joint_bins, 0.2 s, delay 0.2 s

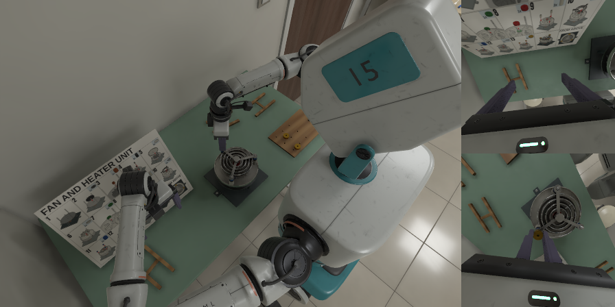R joints 98 6 -94 80 -82 88 -152, 462 28 990, 0 0 -100, -71 71 0, 24. L joints 113 75 -109 114 -83 91 39, 391 363 999, 0 0 -100, 0 -100 0, 124. Torso joints 391. Camera 59 388 1809, 37 -37 -85, -71 -71 0

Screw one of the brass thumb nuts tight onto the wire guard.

127 129 127 129 127 127 129 1 128 128 128 128 128 128 128 248 128
